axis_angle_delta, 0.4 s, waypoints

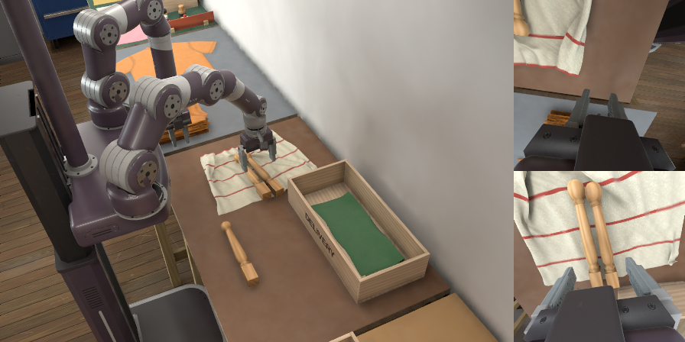R 458 80 889, 0 0 -100, 100 10 0, 93. L 249 299 896, 0 0 -100, -100 0 0, 36. Base. Camera 67 -1070 1923, 24 71 -66, 93 -37 -6

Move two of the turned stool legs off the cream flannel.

right position: -0.1 -0.3 -6.7; gripper: 9.4
left position: 0.0 0.0 0.0
